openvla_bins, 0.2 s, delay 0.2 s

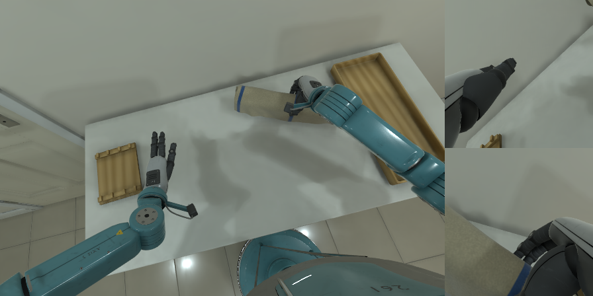R 216 -141 673, -13 25 96, 18 -95 27, 52, tips 15 9 124, 21 77 125, 4 76 125. L -157 59 645, 2 2 100, 24 97 -3, 28, tips 55 -104 74, 27 -144 97, 4 -151 105. Base. Camera 1542, -10 -35 -93

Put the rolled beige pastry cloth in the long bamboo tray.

161 127 124 132 138 155 100 128 128 128 128 128 128 128 128 128 128 128 128 128 128 128 76 128 128 128 128 128 128 128 128 128 128 128 128
